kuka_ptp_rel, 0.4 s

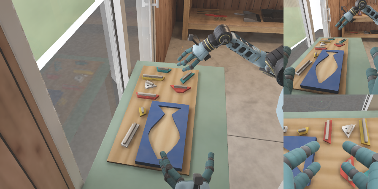R joints -36 38 63 138 -118 79 -77, 377 -485 207, 73 -13 -68, -24 -97 -8, 32, tips 19 -24 131, 19 25 131, -19 25 131, -19 -25 131. L joints 33 17 -3 91 -74 93 -152, 488 83 276, -8 -99 -7, -99 9 -8, 112, tips 19 66 131, 19 -66 131, -19 -66 131, -19 66 131. Torso joints 688. Base. Camera 612 470 866, -3 -76 -65, -100 8 -5

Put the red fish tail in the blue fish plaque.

R: PTP_REL {A1 -2.17, A2 -2.40, A3 -7.84, A4 -7.41, A5 -6.80, A6 -7.64, A7 -4.39}
R: GRIP(31.4)
R: SET_thumb({thumb_x 0.0, thumb_y -3.4, thumb_z 0.9})
R: SET_index({index_x 0.0, index_y 4.6, index_z 1.9})
R: SET_middle({middle_x 0.0, middle_y 4.6, middle_z 1.9})
R: SET_ring({ring_x 0.0, ring_y -4.7, ring_z 1.9})
